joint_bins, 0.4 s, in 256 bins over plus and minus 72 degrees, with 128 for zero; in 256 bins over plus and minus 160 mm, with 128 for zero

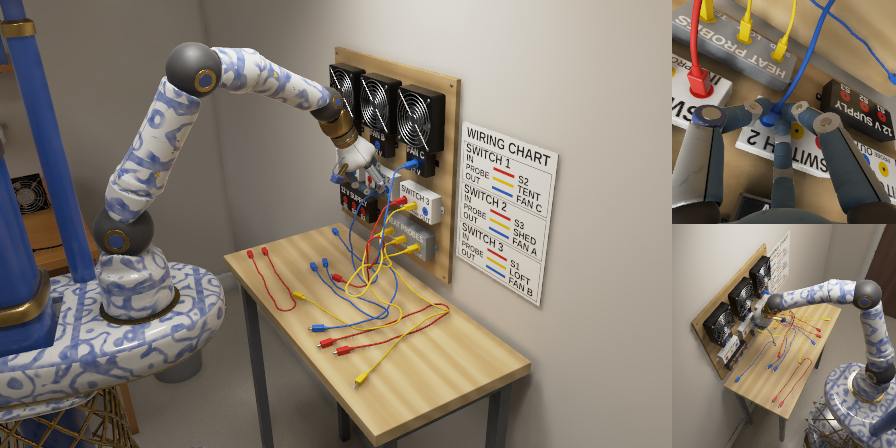R joints 14 26 36 98 -34 36 -61, 619 126 212, 47 6 -88, -17 98 -2, 5, tips 0 -22 145, 5 0 146, -4 1 146. Torso joints 508. Base. Camera 179 -1123 771, 23 87 -44, 96 -28 -4

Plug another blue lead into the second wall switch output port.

129 126 129 131 129 127 128 73 128 128 128 128 128 128 128 128 128 128 128 128 128
